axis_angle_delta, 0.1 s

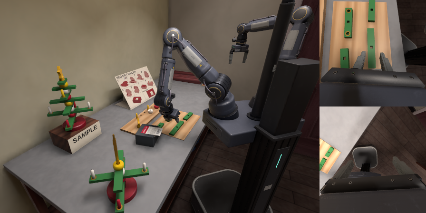R 407 -180 376, 0 0 -100, 0 -100 0, 110. L 194 388 102, 36 -46 -81, -79 -61 0, 39. Base. Camera -653 719 656, 86 -24 -45, -28 -96 -1

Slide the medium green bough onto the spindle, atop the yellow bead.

right position: 0.0 0.0 0.0; rotation: 0.98 0.20 0.01 0.1
left position: 1.4 -1.7 -1.8; rotation: 0.10 0.06 0.99 6.0
base: 0.0 0.0 0.0
